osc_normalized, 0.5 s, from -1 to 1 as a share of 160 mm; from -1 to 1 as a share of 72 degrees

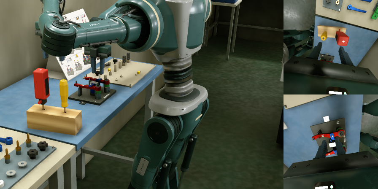R 386 -28 100, 0 0 -100, -99 -17 0, 28. L 312 330 274, 0 0 -100, 99 17 0, 56. Base. Camera -663 1384 734, 46 -80 -39, -86 -52 4

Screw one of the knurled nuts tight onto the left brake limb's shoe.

[0.366, -0.482, 0.014, 0.000, 0.000, 0.000, 0.31, 0.000, 0.000, 0.000, 0.000, 0.000, 0.000, -0.01, 0.000, 0.000, 0.000]
